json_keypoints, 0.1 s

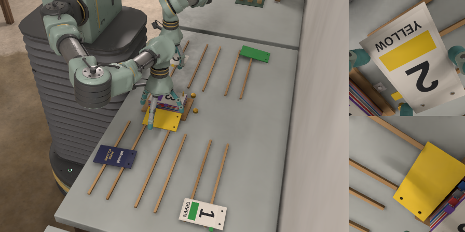R 392 -250 77, 1 -12 -99, -2 99 -12, 142, tips 0 -83 147, 71 41 147, -71 41 147. L 340 37 91, 0 0 -100, -1 100 0, 99, tips 0 61 146, 48 -28 146, -48 -28 147. Base. Camera 717 -1149 968, -21 69 -69, 95 30 2
{"right": {"points": [390.2, -234.7, 195.6, 392.9, -330.1, 86.7, 390.3, -169.3, 66.4], "thumb": [0.0, -83.0, 146.8], "index": [71.3, 40.9, 146.9], "middle": [-71.3, 40.8, 147.1]}, "left": {"points": [339.9, 36.4, 211.1, 339.3, 96.3, 91.4, 340.4, -22.3, 90.8], "thumb": [0.0, 61.3, 146.2], "index": [47.5, -28.5, 146.4], "middle": [-47.5, -28.0, 146.5]}, "base": [0.0, 0.0, 0.000]}

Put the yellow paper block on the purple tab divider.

{"right": {"points": [391.5, -261.3, 176.5, 393.7, -360.5, 71.0, 391.0, -200.5, 45.1], "thumb": [0.0, -82.4, 147.3], "index": [71.2, 40.8, 147.0], "middle": [-71.2, 41.0, 147.2]}, "left": {"points": [340.1, 36.4, 211.1, 339.5, 95.5, 91.4, 340.6, -21.3, 90.8], "thumb": [0.0, 59.1, 146.3], "index": [47.6, -27.0, 146.6], "middle": [-47.6, -26.7, 146.6]}, "base": [0.0, 0.1, 0.000]}
